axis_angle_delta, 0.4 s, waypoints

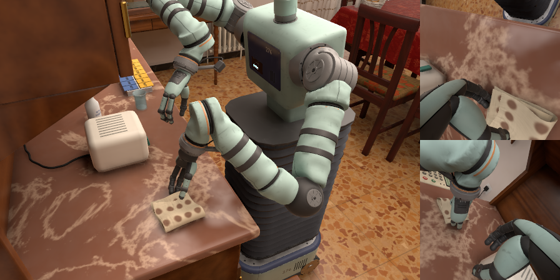R 432 109 140, 9 5 -99, 85 52 10, 36, tips 13 15 105, 18 64 105, 3 64 105. L 487 269 31, 49 51 -71, -4 82 56, 48, tips 12 -9 104, 18 -69 106, 3 -70 105. Camera 627 779 584, -32 -73 -60, -92 40 0

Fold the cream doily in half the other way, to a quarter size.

right position: 0.0 0.0 0.0; thumb: 0.0 0.0 0.0; index: 0.0 0.1 0.0; middle: 0.0 0.0 0.0
left position: 0.1 -0.2 0.0; rotation: -1.00 -0.03 0.01 2.3; gripper: 4.9; thumb: 0.0 0.1 0.0; index: 0.0 -0.1 0.0; middle: 0.0 -0.1 0.0
